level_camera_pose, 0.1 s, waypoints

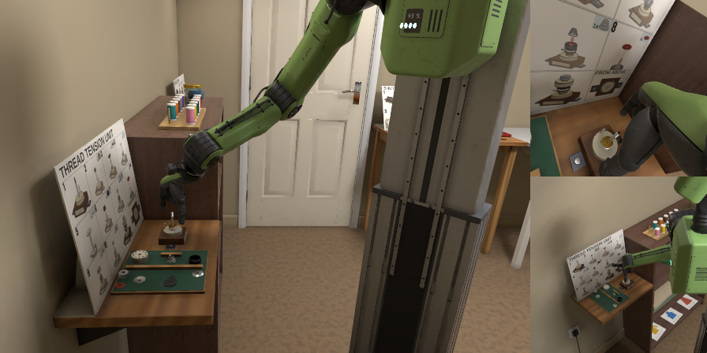R -226 439 917, -5 100 -4, -68 -1 73, 53, tips 15 2 124, 15 95 126, 7 44 74, -10 40 66. Base. Camera 516, 1 34 94, 100 -4 0
R444610479495600496432499573053t500500500i500500500m500500500r500500500 B500500500

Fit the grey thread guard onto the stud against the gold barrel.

R445605475495600498427498568033t501513483i501483482m500500499
